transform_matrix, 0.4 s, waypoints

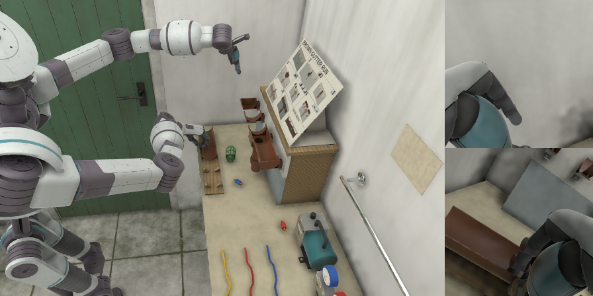R 731 265 49, 28 -10 -96, 90 -32 30, 0, tips 22 49 153, 34 67 155, 9 67 155. L 951 306 427, 30 -11 -95, -34 -94 0, 19, tips 22 -31 153, 22 -85 155, 8 -54 93. Base. Camera 239 -914 1161, 35 66 -66, 89 -45 2
right matrix: 0.334 0.900 0.279 0.731 0.942 -0.320 -0.099 0.265 0.001 0.296 -0.955 0.049; gripper: 0.000; thumb: 0.022 0.049 0.153; index: 0.034 0.067 0.155; middle: 0.009 0.067 0.155
left matrix: 0.891 -0.338 0.305 0.951 -0.320 -0.941 -0.109 0.306 0.323 -0.001 -0.946 0.427; gripper: 0.019; thumb: 0.022 -0.031 0.153; index: 0.022 -0.085 0.155; middle: 0.008 -0.054 0.093
base: 0.000 0.000 0.000

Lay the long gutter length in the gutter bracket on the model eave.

right matrix: 0.334 0.901 0.276 0.731 0.943 -0.319 -0.099 0.265 -0.002 0.294 -0.956 0.073; thumb: 0.024 0.067 0.146; index: 0.032 0.057 0.151; middle: 0.008 0.056 0.149
left matrix: 0.890 -0.338 0.305 0.951 -0.320 -0.941 -0.109 0.306 0.324 -0.001 -0.946 0.428; index: 0.022 -0.086 0.155; middle: 0.009 -0.054 0.092
base: 0.000 0.000 0.001
